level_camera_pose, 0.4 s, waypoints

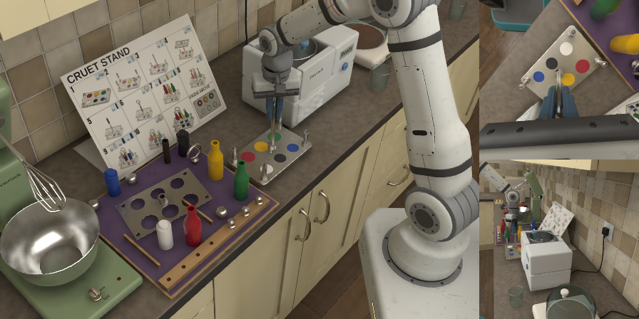R 99 860 1031, 2 100 0, -99 2 -13, 10. Base. Camera 1011, 1 70 71, 100 -1 0
R525715508502600500401502487010 B500500500

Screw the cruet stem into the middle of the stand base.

R525718508501600500401501487000 B501500500
